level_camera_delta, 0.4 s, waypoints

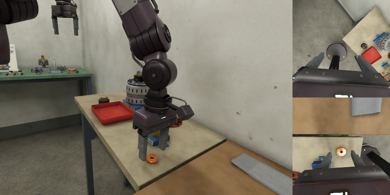R 34 258 344, -1 100 0, -76 0 -65, 62. L -423 -61 846, 0 100 0, 97 0 -25, 110. Base. Camera 291, 2 30 95, 100 -6 0

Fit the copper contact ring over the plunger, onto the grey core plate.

R500518500500500500484 L501500500500500500500 B500500500
